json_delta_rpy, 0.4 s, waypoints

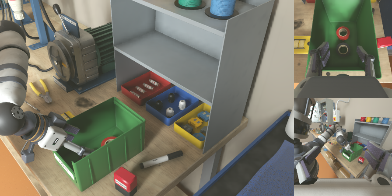R 288 -82 359, -8 99 -7, 99 9 5, 120. L 353 297 97, 45 45 -77, 71 -71 0, 80. Camera 559 -236 677, -4 79 -62, 100 5 0

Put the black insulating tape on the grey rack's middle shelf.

{"right": {"position": {"x": 0.1, "y": 0.2, "z": 0.0}}, "left": {"position": {"x": 10.7, "y": 11.8, "z": -64.7}, "rotation": {"roll": -0.4, "pitch": 0.3, "yaw": 0.0}}}
